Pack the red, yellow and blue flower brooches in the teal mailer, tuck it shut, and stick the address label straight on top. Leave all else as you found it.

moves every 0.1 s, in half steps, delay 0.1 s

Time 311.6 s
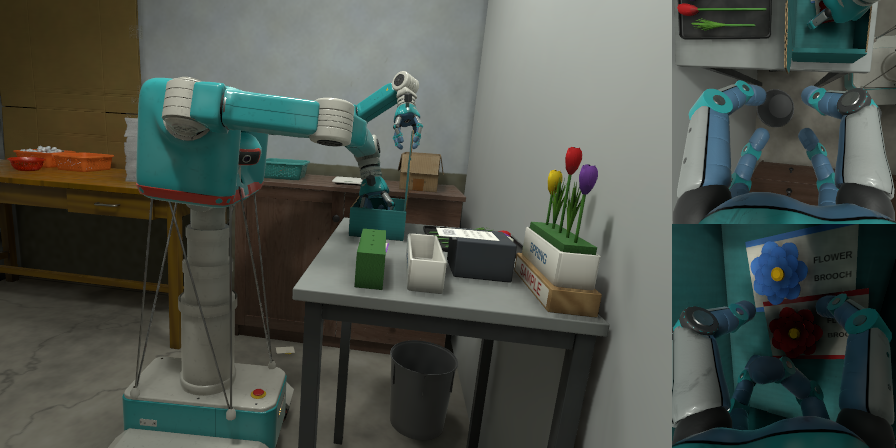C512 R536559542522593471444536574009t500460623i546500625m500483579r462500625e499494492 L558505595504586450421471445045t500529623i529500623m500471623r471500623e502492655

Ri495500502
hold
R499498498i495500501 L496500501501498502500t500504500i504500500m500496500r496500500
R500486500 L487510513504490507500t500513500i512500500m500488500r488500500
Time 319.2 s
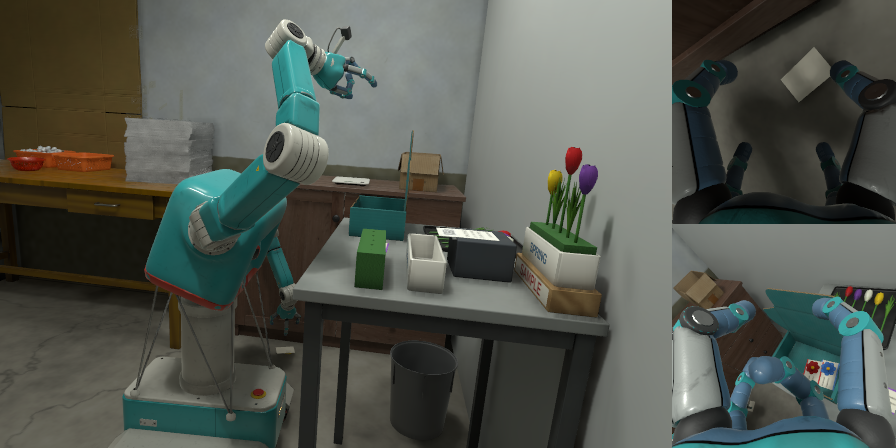C512 R513475518577535553492588454009t500460623i541500627m500483579r460500624e485512446 L454718705487586549597501523100t500556624i557500623m500443623r443500623e432607692

R496536501e514538504 L502538499e502540499
R496536501e514538504 L500538500e504538501
R494532502e515536508 L502534499499500498500e512532504
R494524500e514532510 L504526501e516524509
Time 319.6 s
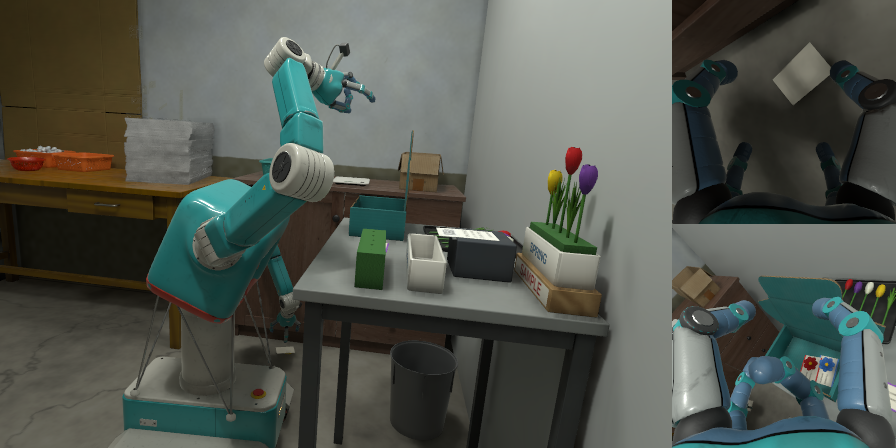C512 R512484518577535553492588454009t500460623i541500627m500483579r460500624e488521447 L455727705488586549597501523100t500556624i557500623m500443623r443500623e434615693

R494516500e509524508 L504518501e516518509
R494510500e506514504 L503512501e515512506
R494502500499500498500 L503504501e509504501
R496498499 L500500500e502502499
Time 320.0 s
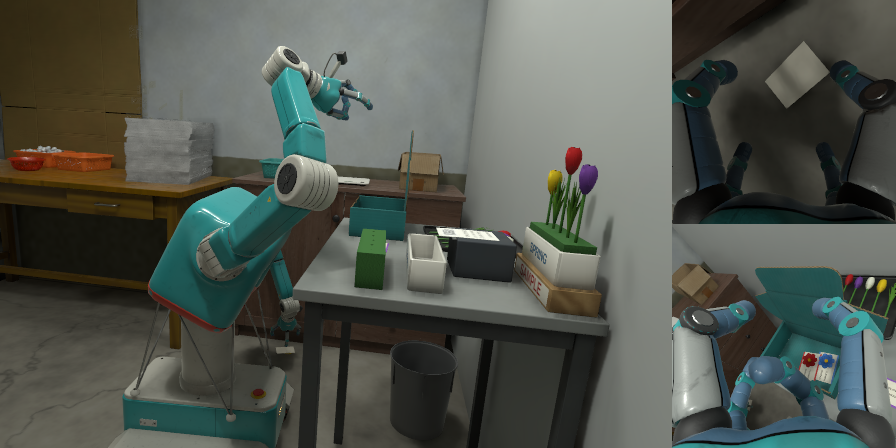C512 R511486518578534553493588453009t500460623i541500627m500483579r460500624e490524449 L456730705488587549597500523100t500556624i557500623m500443623r443500623e437617694

Le500502500
hold
hold
hold
hold
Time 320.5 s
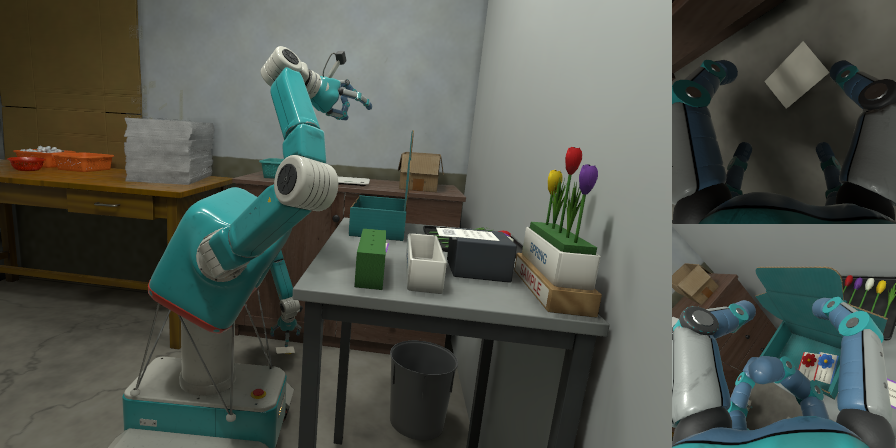C512 R511486518578534553493588453009t500460623i541500627m500483579r460500624e490524449 L456730705488586549597501523100t500556624i557500623m500443623r443500623e437618694

hold
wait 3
Lt500504500i495500500m500494500r505500500
Lt500506500i485500501r515500501
Li485500500r508500502
